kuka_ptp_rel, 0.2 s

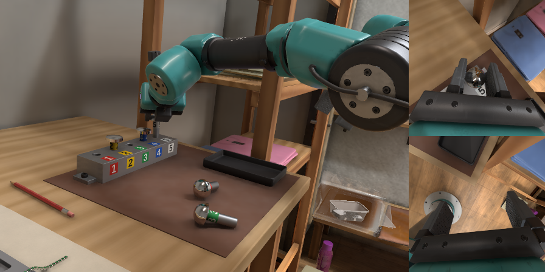R joints -7 17 130 -48 19 -169, 547 -237 153, 37 13 -92, 58 -81 11, 94. L joints -20 79 26 14 36 138, 930 -107 100, 56 -58 -59, -73 -69 0, 35. Camera 457 582 281, 43 -87 -26, -88 -47 11

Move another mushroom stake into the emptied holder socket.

L: PTP_REL {A1 0.29, A2 0.52, A3 0.54, A4 0.68, A5 -0.96, A6 -0.93}
L: GRIP(32.0)
